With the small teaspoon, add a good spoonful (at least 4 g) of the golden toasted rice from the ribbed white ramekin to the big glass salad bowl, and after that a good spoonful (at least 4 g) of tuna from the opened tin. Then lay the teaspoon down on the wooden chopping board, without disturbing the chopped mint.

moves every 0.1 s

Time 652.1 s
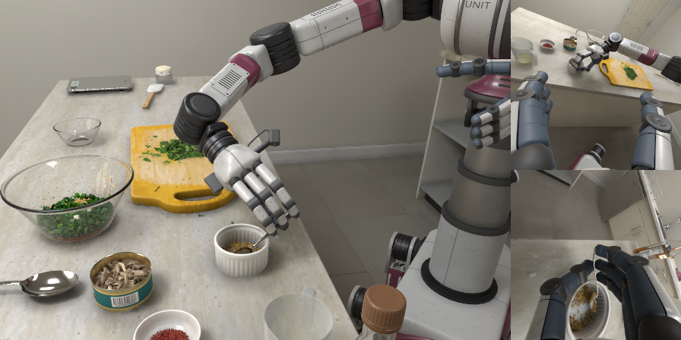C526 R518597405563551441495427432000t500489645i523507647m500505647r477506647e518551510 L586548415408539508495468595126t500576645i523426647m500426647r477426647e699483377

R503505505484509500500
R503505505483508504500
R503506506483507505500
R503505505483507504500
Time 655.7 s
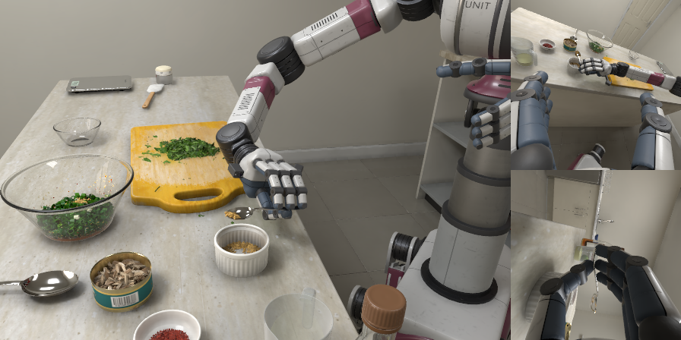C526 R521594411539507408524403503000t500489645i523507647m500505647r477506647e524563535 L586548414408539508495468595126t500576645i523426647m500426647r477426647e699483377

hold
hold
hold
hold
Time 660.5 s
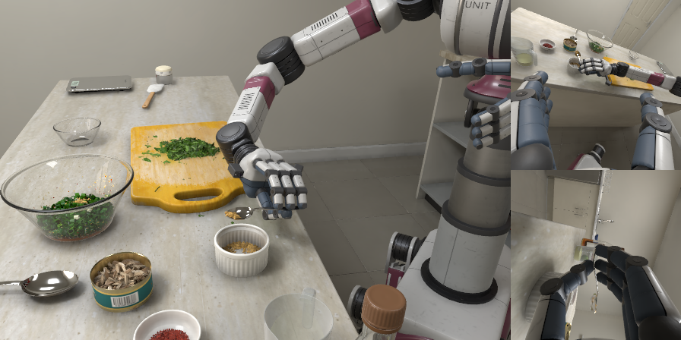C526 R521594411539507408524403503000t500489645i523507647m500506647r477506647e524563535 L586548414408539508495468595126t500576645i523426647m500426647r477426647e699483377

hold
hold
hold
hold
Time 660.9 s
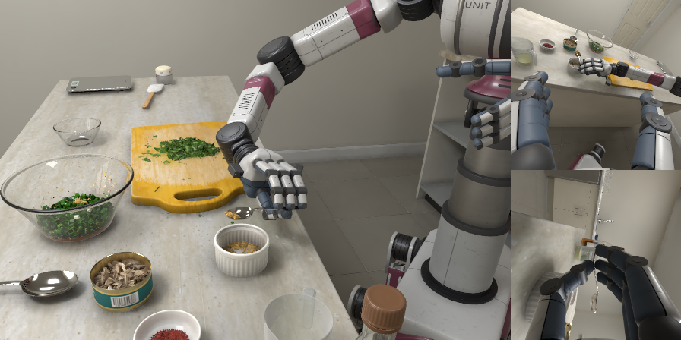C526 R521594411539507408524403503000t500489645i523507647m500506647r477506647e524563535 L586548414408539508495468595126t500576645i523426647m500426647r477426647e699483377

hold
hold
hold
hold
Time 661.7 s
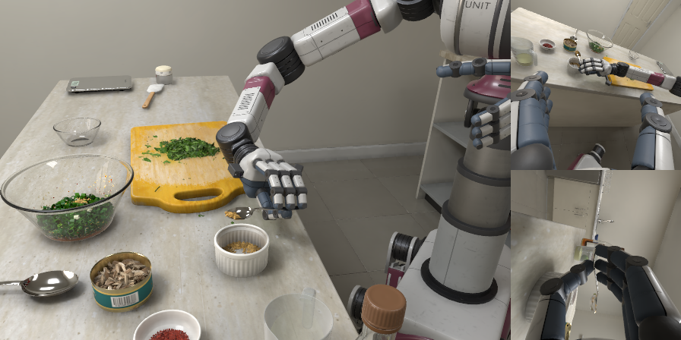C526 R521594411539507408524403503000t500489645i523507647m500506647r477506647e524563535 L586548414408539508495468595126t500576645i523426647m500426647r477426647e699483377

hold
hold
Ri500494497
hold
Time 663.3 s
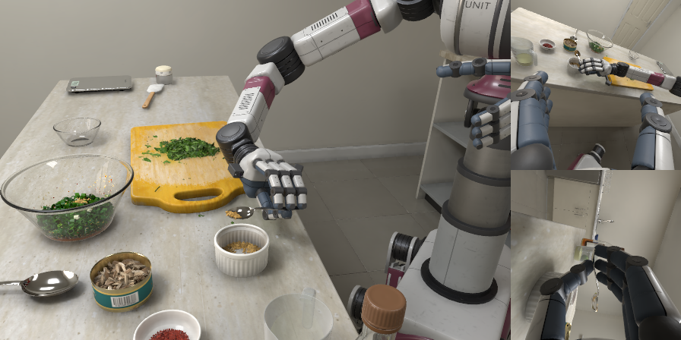C526 R521594411539507408524403503000t500489645i523506646m500506647r477506647e524563535 L586548414408539508495468595126t500576645i523426647m500426647r477426647e699483377

Ri500496498r500496498
hold
hold
hold
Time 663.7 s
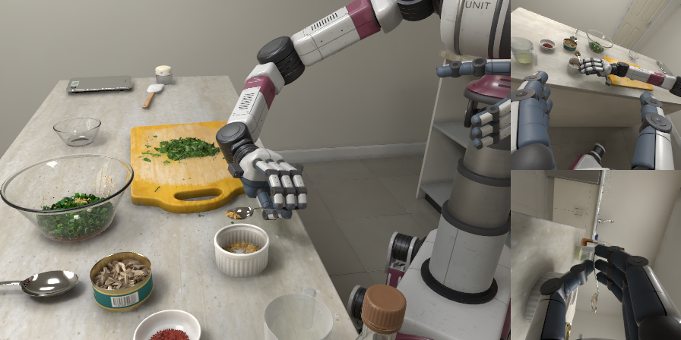C526 R521594411539507408524403503000t500489645i523507646m500506647r477506647e524563535 L586548414408539508495468595126t500576645i523426647m500426647r477426647e699483377

hold
hold
hold
hold
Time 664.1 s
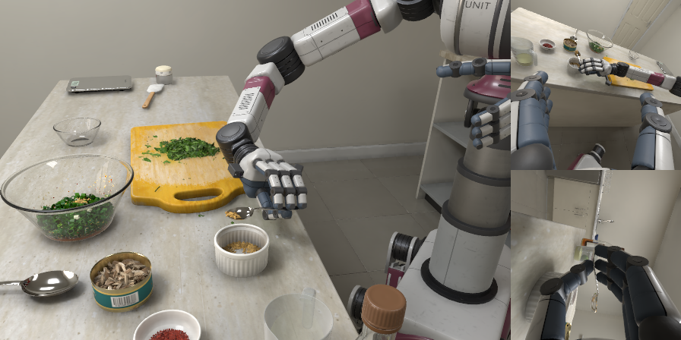C526 R521594411539507408524403503000t500489645i523507646m500506647r477506647e524563535 L586548414408539508495468595126t500576645i523426647m500426647r477426647e699483377

hold
hold
hold
hold
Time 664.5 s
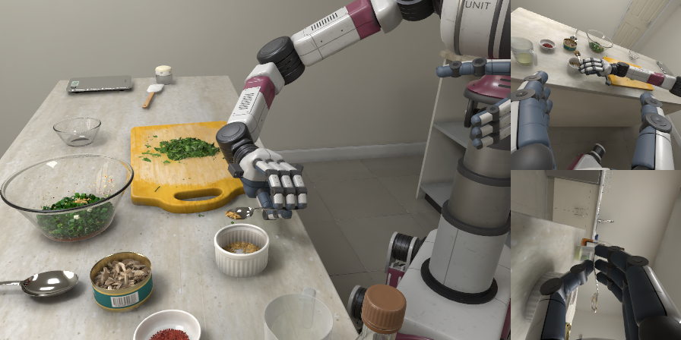C526 R521594411539507408524403503000t500489645i523507646m500506647r477506647e524563535 L586548414408539508495468595126t500576645i523426647m500426647r477426647e699483377

hold
hold
hold
hold
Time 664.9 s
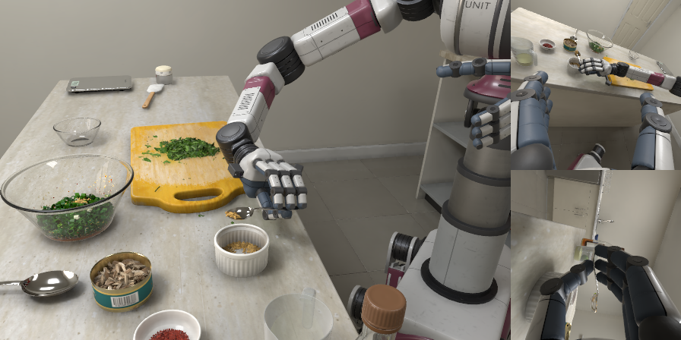C526 R521594411539507408524403503000t500489645i523507646m500506647r477506647e524563535 L586548414408539508495468595126t500576645i523426647m500426647r477426647e699483377

hold
hold
hold
hold
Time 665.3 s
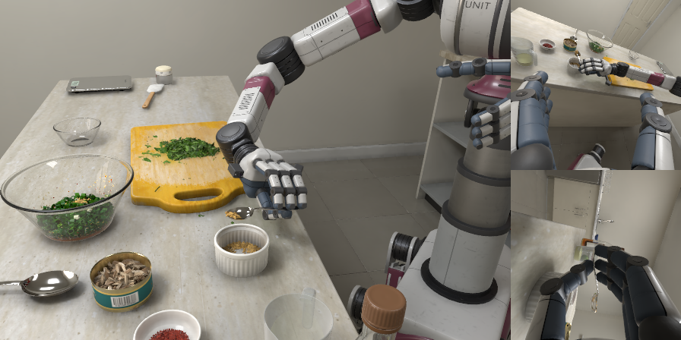C526 R521594411539507408524403503000t500489645i523507646m500506647r477506647e524563535 L586548414408539508495468595126t500576645i523426647m500426647r477426647e699483377

hold
hold
hold
hold
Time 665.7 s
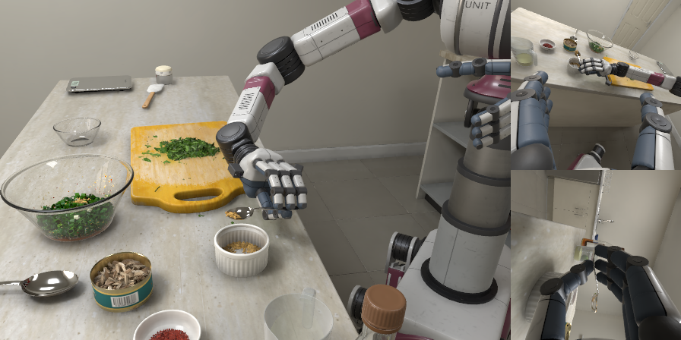C526 R521594411539507408524403503000t500489645i523507646m500506647r477506647e524563535 L586548414408539508495468595126t500576645i523426647m500426647r477426647e699483377

hold
hold
hold
hold
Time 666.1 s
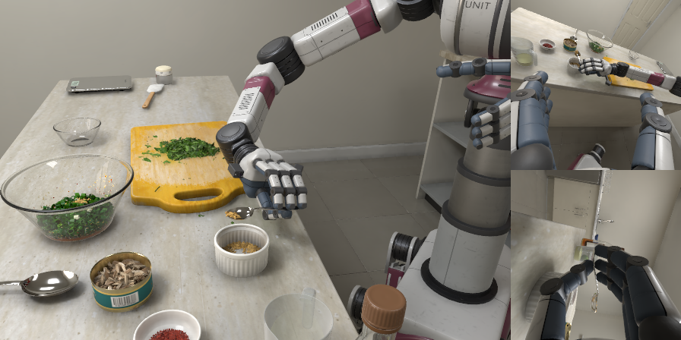C526 R521594411539507408524403503000t500489645i523507646m500506647r477506647e524563535 L586548414408539508495468595126t500576645i523426647m500426647r477426647e699483377

hold
hold
hold
hold
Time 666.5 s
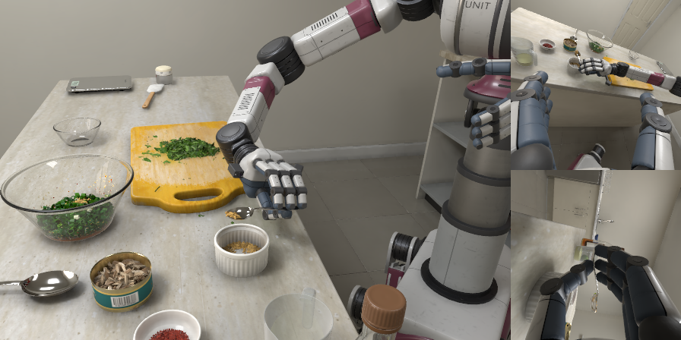C526 R521594411539507408524403503000t500489645i523507646m500506647r477506647e524563535 L586548414408539508495468595126t500576645i523426647m500426647r477426647e699483377

hold
hold
hold
hold
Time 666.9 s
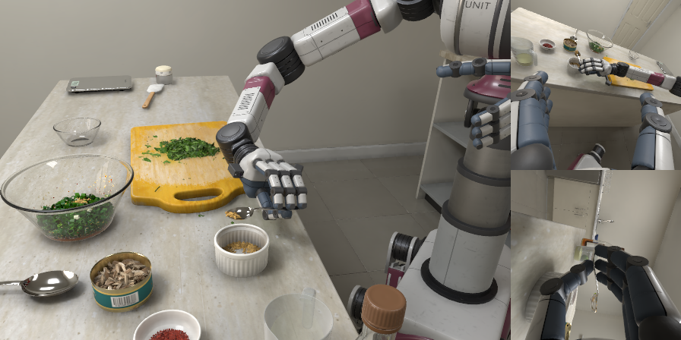C526 R521594411539507408524403503000t500489645i523507646m500506647r477506647e524563535 L586548414408539508495468595126t500576645i523426647m500426647r477426647e699483377

hold
hold
hold
hold
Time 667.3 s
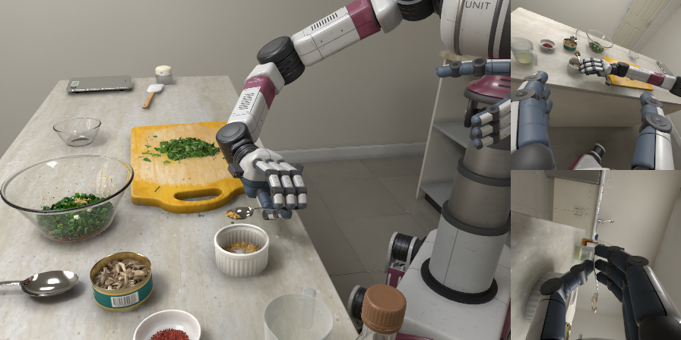C526 R521594411539507408524403503000t500489645i523507646m500506647r477506647e524563535 L586548414408539508495468595126t500576645i523426647m500426647r477426647e699483377

hold
hold
hold
hold
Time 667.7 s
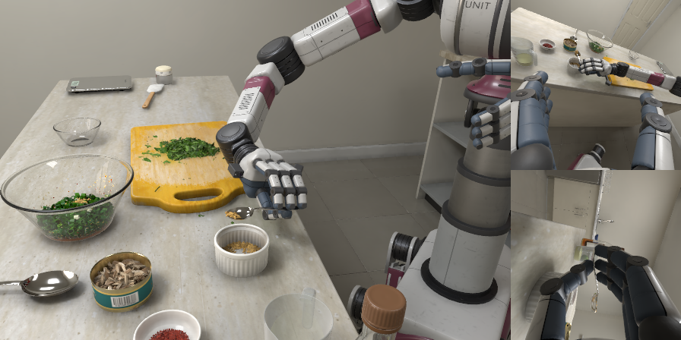C526 R521594411539507408524403503000t500489645i523507646m500506647r477506647e524563535 L586548414408539508495468595126t500576645i523426647m500426647r477426647e699483377

hold
hold
hold
hold
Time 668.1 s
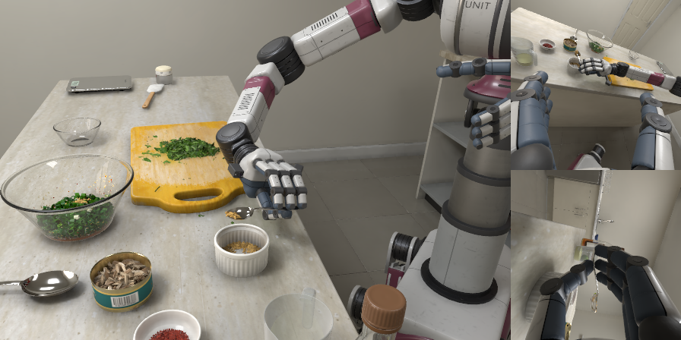C526 R521594411539507408524403503000t500489645i523507646m500506647r477506647e524563535 L586548414408539508495468595126t500576645i523426647m500426647r477426647e699483377

hold
hold
hold
hold
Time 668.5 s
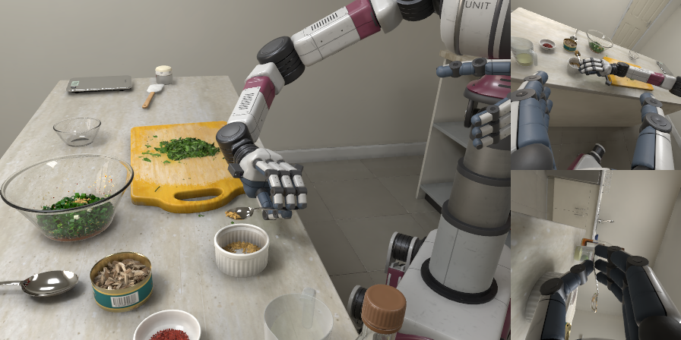C526 R521594411539507408524403503000t500489645i523507646m500506647r477506647e524563535 L586548414408539508495468595126t500576645i523426647m500426647r477426647e699483377

hold
hold
hold
hold
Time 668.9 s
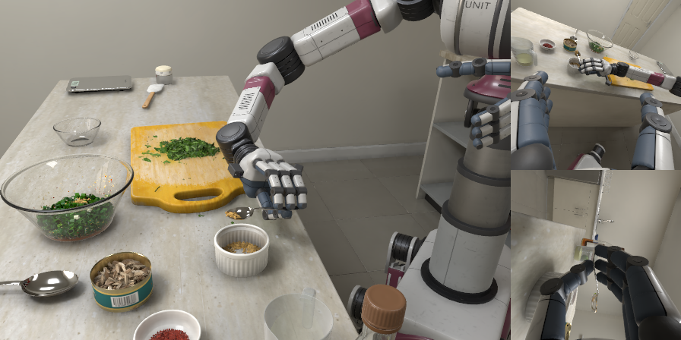C526 R521594411539507408524403503000t500489645i523507646m500506647r477506647e524563535 L586548414408539508495468595126t500576645i523426647m500426647r477426647e699483377

Ri500496499m500498499
R498497500500501500500
R494491500500503500500e496491504
R490484500500506500500e494486507
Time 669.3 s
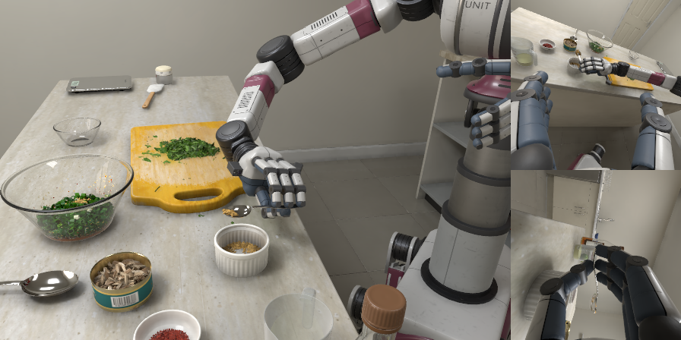C526 R520593411537507407524403502000t500489645i523507647m500505647r477506646e523562536 L586548414408539508495468595126t500576645i523426647m500426647r477426647e699483377

R485478500500508500500
R482476500500510500500
R478476500500512499500
R475479499501514499500
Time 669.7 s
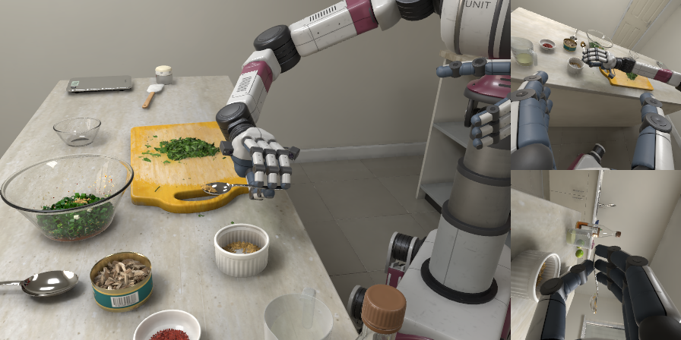C526 R512583411524507403523403499000t500489645i523507647m500505647r477506646e521556540 L586548414408539508495468595126t500576645i523426647m500426647r477426647e699483377

R471482499501516499500
R468487499500518500500
R466493499500519500500
R467498499500519499500
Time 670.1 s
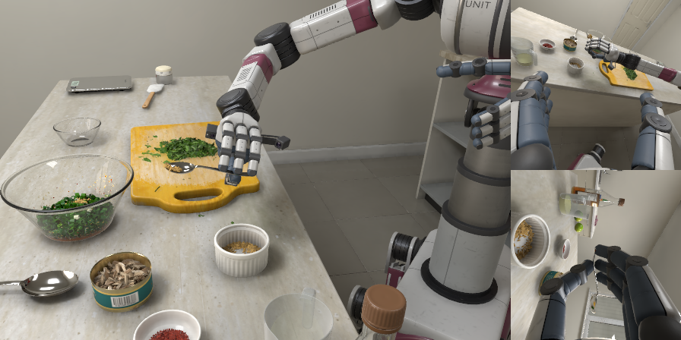C526 R498577410499508400521403492000t500489645i523507647m500505647r477506646e522556543 L586548415408539508495468595126t500576645i523426647m500426647r477426647e699483377

R466500498501520499500
R466500498501520500500
R466500498501520500500
R466501498500520499500
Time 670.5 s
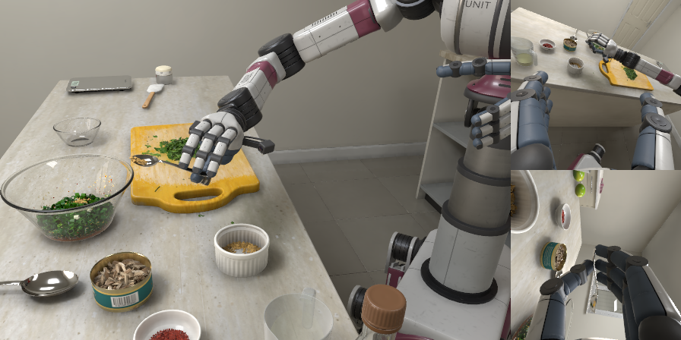C526 R483577409472509405517403485000t500489645i523507647m500505647r477506646e525563540 L586548414408539508495468595126t500576645i523426647m500426647r477426647e699483377

R466501498500520499500
R466501498501520500500e502509481
R466500497501520500500e499504479
R466500497500519500500i500495498r500498499e498501476
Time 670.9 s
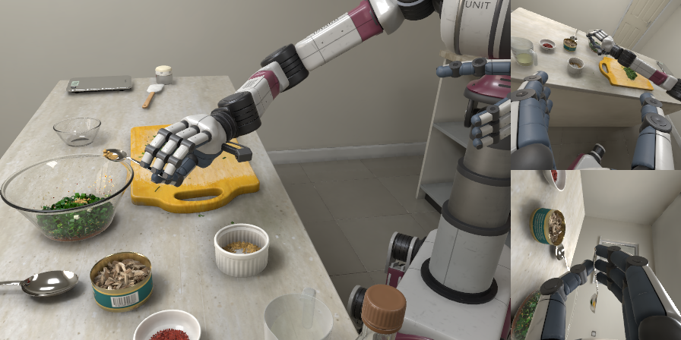C526 R470578409449511415512403481000t500489645i523507647m500505647r477506646e526567533 L586548415408539508495468595126t500576645i523426647m500426647r477426647e699483377

R466500497500519500500e496497473
R466501497501520499500e495495470
R466501496501520499500e495492467
R467500497499518497500e496490468
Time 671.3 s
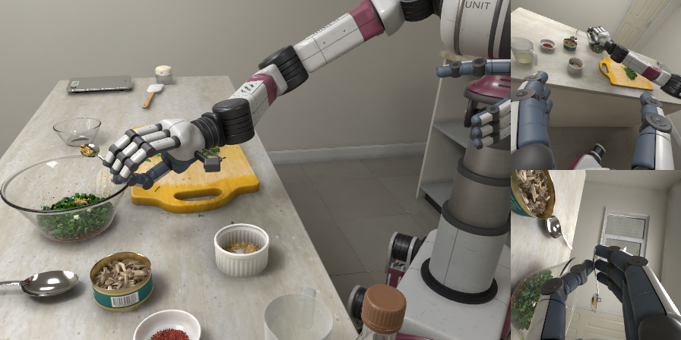C526 R453578408425512435504403477000t500489645i523507647m500505647r477506647e524565521 L586548414408539508494468595126t500576645i523426647m500426647r477426647e699483377

R471499498496516494500e497490471
R477499501492513490500e496489478
R483498502490510488500e494487487
R488498503488507487500e492484494
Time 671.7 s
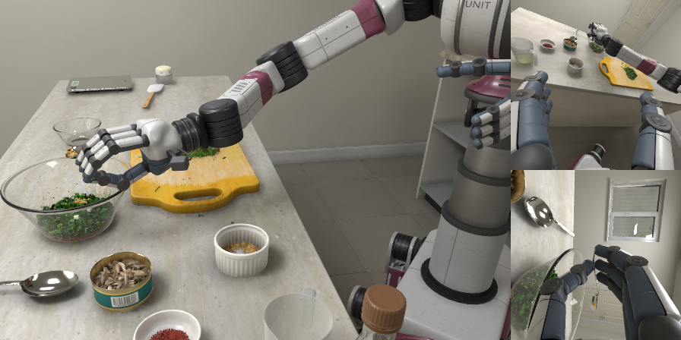C526 R443578408416515448491401486000t500489645i523507647m500505647r477506647e522561512 L586548414408539508495468595126t500576645i523426647m500426647r477426647e699483377

R491499504488505487500e492484499
R492498504487504487500e492483502
R493499504487503486500e494487503
R493499505487503486500e495489505
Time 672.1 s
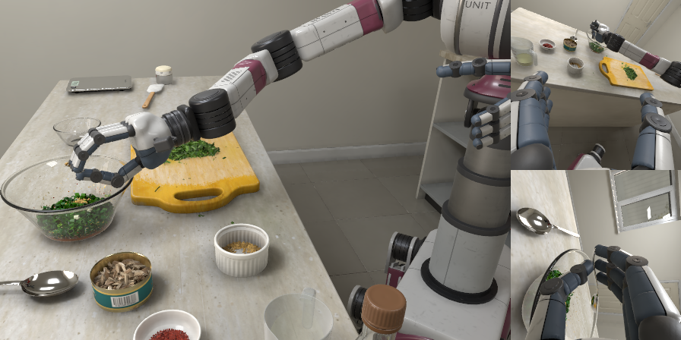C526 R440577410416522451472404505000t500489645i523507647m500505647r477506647e519554512 L586548415408539508495468595126t500576645i523426647m500426647r477426647e699483377

R492499506487504487500e496491504
R492499506487504487500e497495502
R492498505487504487500e498497502
R492499506487505487500e497493502
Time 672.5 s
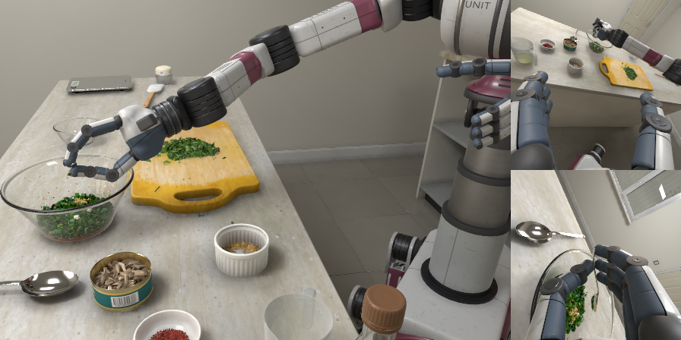C526 R436577412419530450453416527000t500489645i523507647m500505647r477506647e518552513 L586548414408539508495468595126t500576645i523426647m500426647r477426647e699483377

R491499507487506488500e497492502
R490499508487506488500e498495501
R490500507487506488500e499497501
R490500507487506488500e497493501
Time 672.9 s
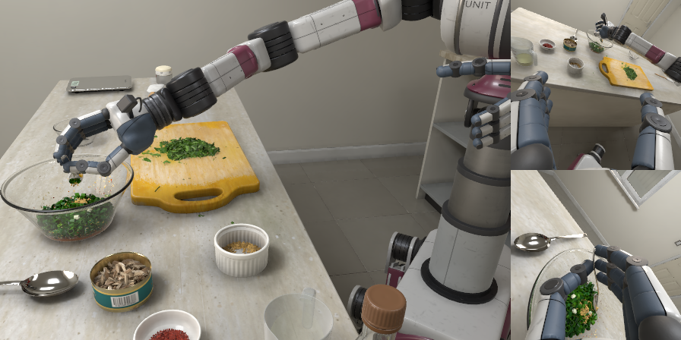C526 R432577415420535451442433547000t500489645i523507647m500505647r477506647e517549513 L586548415408539508495468595126t500576645i523426647m500426647r477426647e699483377

R490500508487506488500
R489499508487506487500
R489499508487506487500
R489499508488507488500
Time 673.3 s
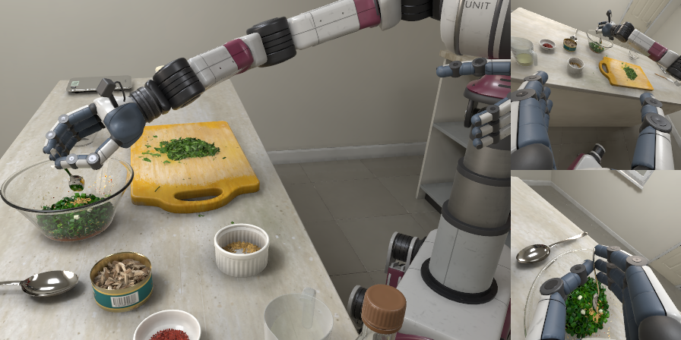C526 R427577419423540451437455563000t500489645i523507647m500505647r477507647e516547514 L586548415408539508495468595126t500576645i523426647m500426647r477426647e699483377

R490500509488507488500e498493501
R490499508487506488500
R489499509487506488500
R491500507488506489500
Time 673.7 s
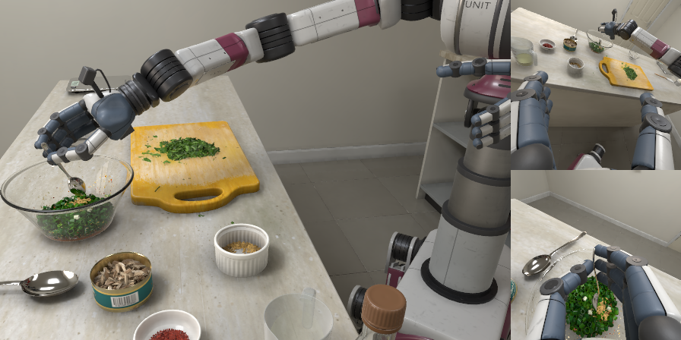C526 R423577422426544450437480575000t500489645i523507647m500505647r477507647e515545514 L586548415408539508495468595126t500576645i523426647m500426647r477426647e699483377

R493500505491505491500
R495500503494503494500
hold
R499499501
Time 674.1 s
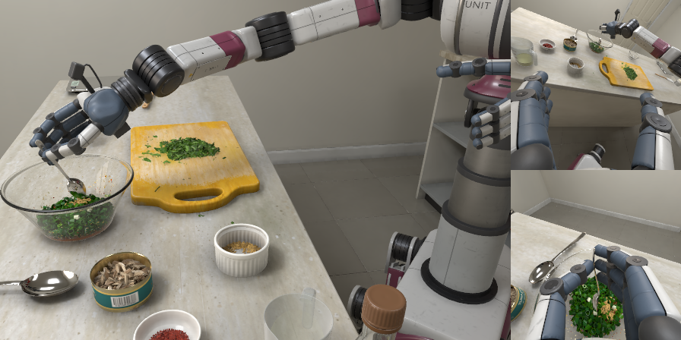C526 R421577424427546449440493580000t500489645i523506647m500505647r477507647e515544513 L586548414408539508495468595126t500576645i523426647m500426647r477426647e699483377

hold
hold
hold
hold
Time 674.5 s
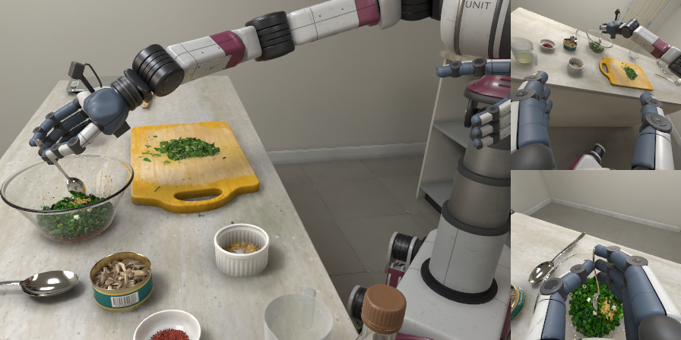C526 R421577424427546449440493580000t500489645i523506647m500505647r477507647e515544513 L586548414408539508495468595126t500576645i523426647m500426647r477426647e699483377

hold
hold
hold
hold
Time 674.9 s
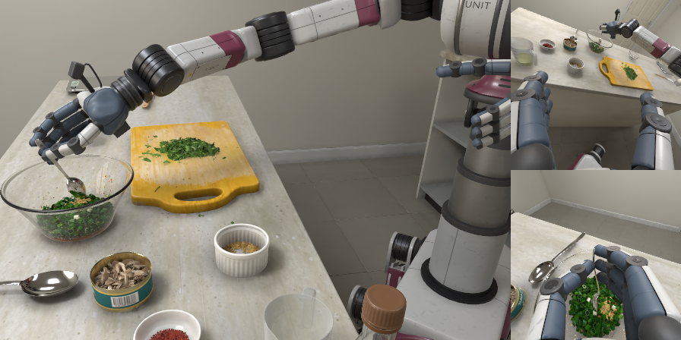C526 R421577424427546449440493580000t500489645i523506647m500505647r477507647e515544513 L586548414408539508495468595126t500576645i523426647m500426647r477426647e699483377

hold
hold
hold
hold
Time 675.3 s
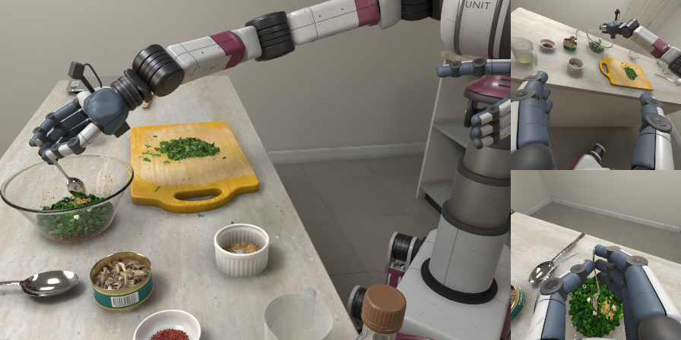C526 R421577424427546449440493580000t500489645i523506647m500505647r477507647e515544513 L586548414408539508495468595126t500576645i523426647m500426647r477426647e699483377

hold
hold
hold
hold
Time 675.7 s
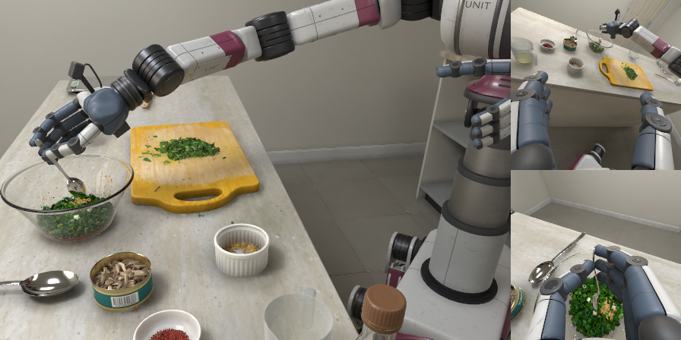C526 R421577424427546449440493580000t500489645i523506647m500505647r477507647e515544513 L586548414408539508495468595126t500576645i523426647m500426647r477426647e699483377

hold
hold
hold
hold
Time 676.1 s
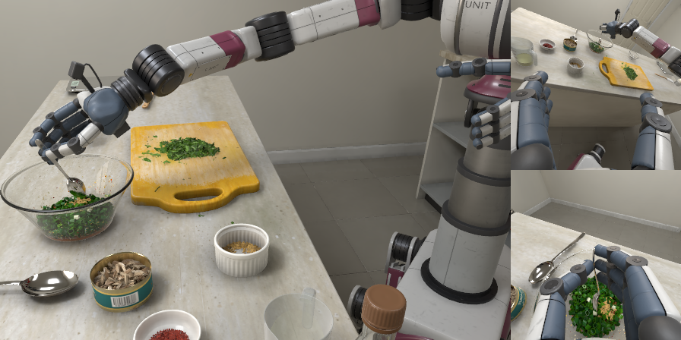C526 R421577424427546449440493580000t500489645i523506647m500505647r477507647e515544513 L586548414408539508495468595126t500576645i523426647m500426647r477426647e699483377

hold
hold
hold
hold
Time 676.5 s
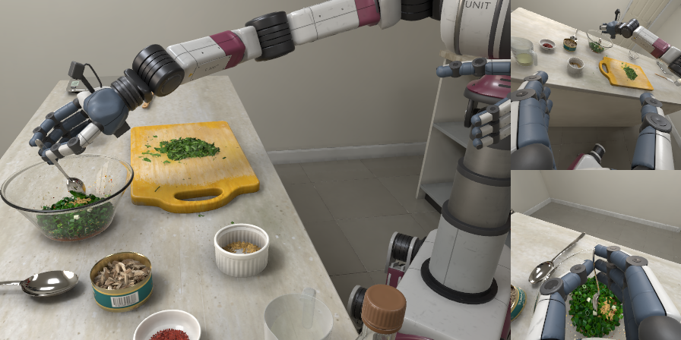C526 R421577424427546449440493580000t500489645i523506647m500505647r477507647e515544513 L586548414408539508495468595126t500576645i523426647m500426647r477426647e699483377

hold
hold
hold
hold
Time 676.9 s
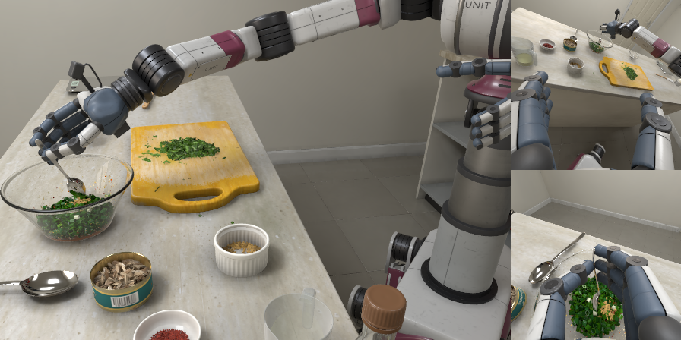C526 R421577424427546449440493580000t500489645i523506647m500505647r477507647e515544513 L586548414408539508495468595126t500576645i523426647m500426647r477426647e699483377

hold
hold
hold
hold
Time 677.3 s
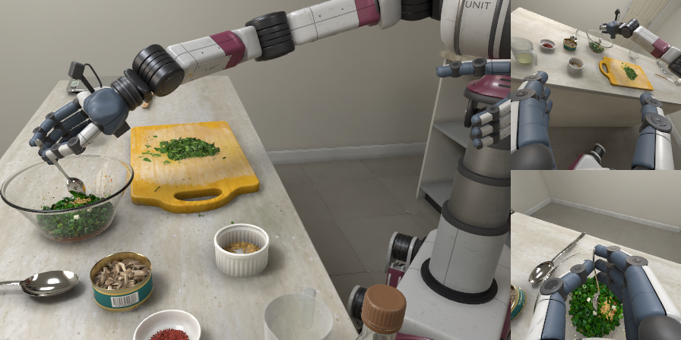C526 R421577424427546449440493580000t500489645i523506647m500505647r477507647e515544513 L586548414408539508495468595126t500576645i523426647m500426647r477426647e699483377

hold
hold
hold
hold
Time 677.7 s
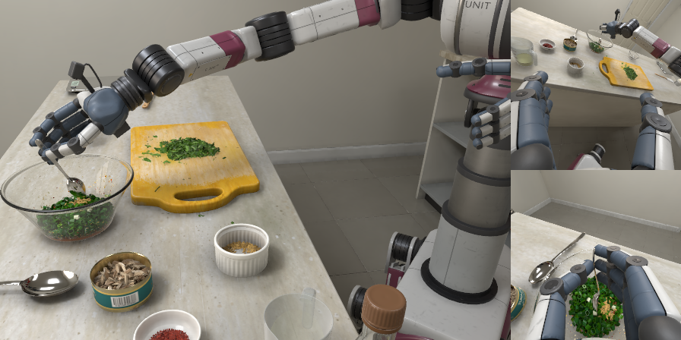C526 R421577424427546449440493580000t500489645i523506647m500505647r477507647e515544513 L586548414408539508495468595126t500576645i523426647m500426647r477426647e699483377

hold
hold
hold
hold
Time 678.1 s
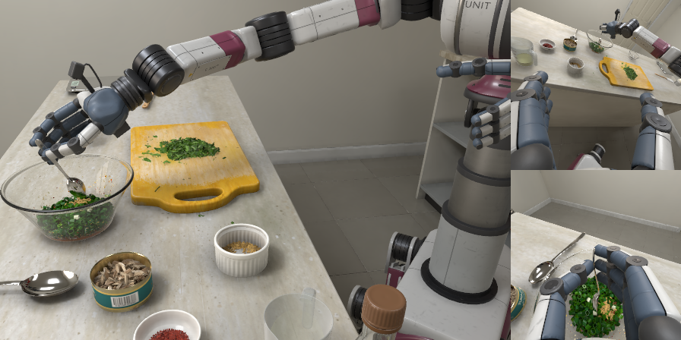C526 R421577424427546449440493580000t500489645i523506647m500505647r477507647e515544513 L586548414408539508495468595126t500576645i523426647m500426647r477426647e699483377

hold
hold
hold
hold
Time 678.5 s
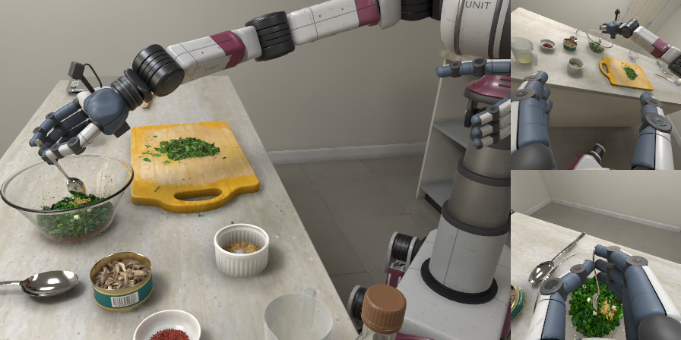C526 R421577424427546449440493580000t500489645i523506647m500505647r477507647e515544513 L586548414408539508495468595126t500576645i523426647m500426647r477426647e699483377

hold
hold
hold
hold
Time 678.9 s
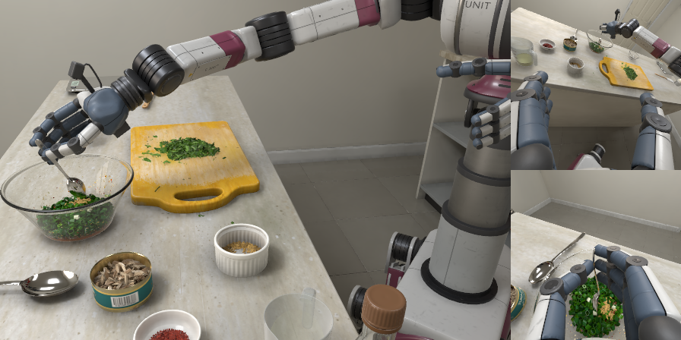C526 R421577424427546449440493580000t500489645i523506647m500505647r477507647e515544513 L586548414408539508495468595126t500576645i523426647m500426647r477426647e699483377

hold
hold
hold
hold
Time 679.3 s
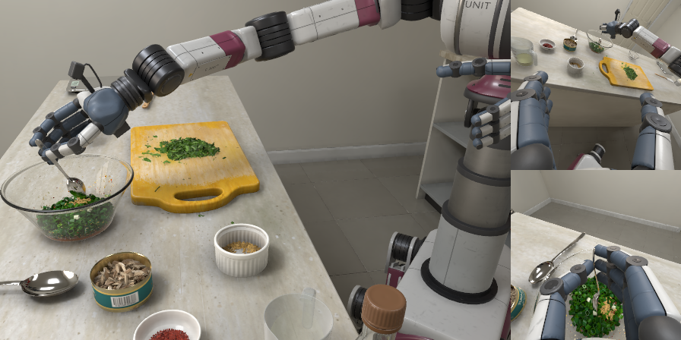C526 R421577424427546449440493580000t500489645i523506647m500505647r477507647e515544513 L586548414408539508495468595126t500576645i523426647m500426647r477426647e699483377

hold
hold
hold
hold
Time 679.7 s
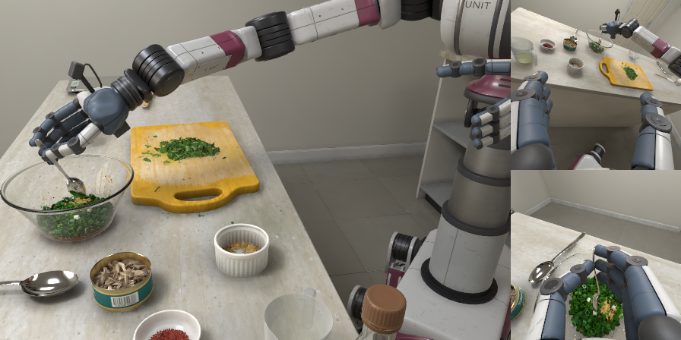C526 R421577424427546449440493580000t500489645i523506647m500505647r477507647e515544513 L586548414408539508495468595126t500576645i523426647m500426647r477426647e699483377

hold
hold
hold
hold
